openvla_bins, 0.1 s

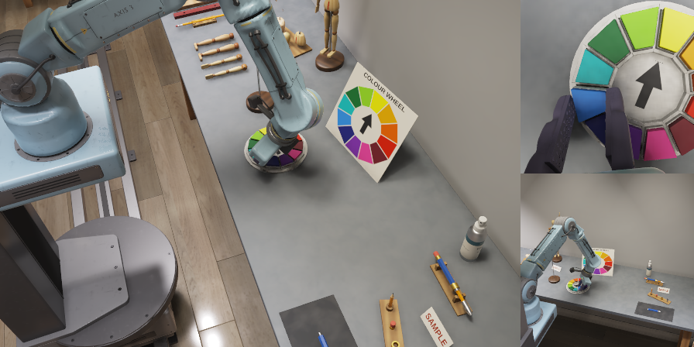R 15 -55 1236, -32 38 87, 59 -64 50, 29. Camera 1576, -7 -66 -75

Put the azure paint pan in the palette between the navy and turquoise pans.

128 129 130 128 128 128 85
